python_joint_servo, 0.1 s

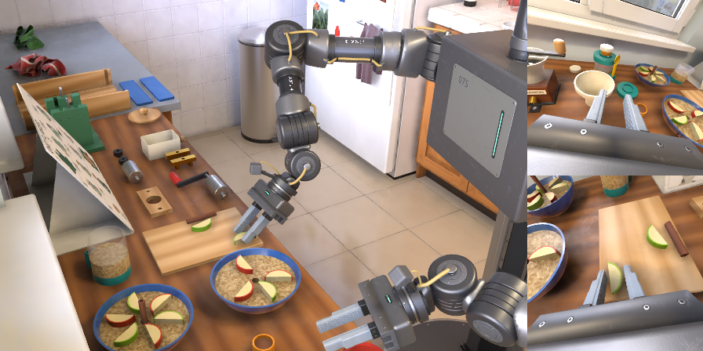R joints 97 21 -125 112 -37 -51 -28, 605 -112 29, 72 18 -67, 25 -97 0, 31. L joints 47 69 -67 132 2 -56 -101, 569 332 143, 94 -8 -34, -9 -100 0, 31. Torso joints 638. Camera 822 928 816, -21 -83 -51, -97 25 -1
right.servo_j([1.685, 0.368, -2.177, 1.950, -0.649, -0.882, -0.485])
right.gripper.move(0.031)
left.servo_j([0.822, 1.206, -1.172, 2.305, 0.027, -0.986, -1.760])
left.gripper.move(0.031)
torso.move(0.638)

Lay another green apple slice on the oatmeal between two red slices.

right.gripper.move(0.018)
